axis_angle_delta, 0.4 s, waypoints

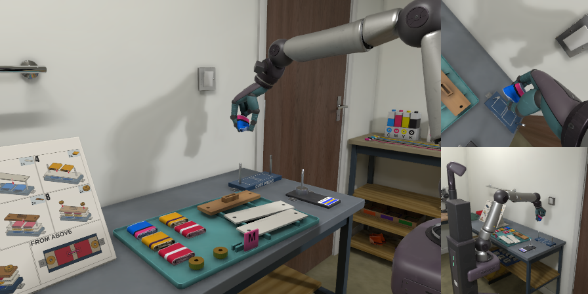R 634 16 196, -6 -1 -100, 96 29 -6, 18, tips 15 29 124, 24 63 125, 6 62 124, -10 43 56, -22 42 51. Base. Camera -50 785 355, 70 -68 -21, -70 -72 0

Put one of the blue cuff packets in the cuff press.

position: 3.3 -5.2 -8.3; rotation: 0.05 -0.44 -0.90 18.4; gripper: 0.3; thumb: 0.1 1.0 -0.2; index: -0.1 -0.5 -0.1; middle: 0.0 -0.4 -0.1; ring: 0.0 -0.1 0.0; little: 0.1 -0.1 0.0
base: 0.0 0.0 0.0
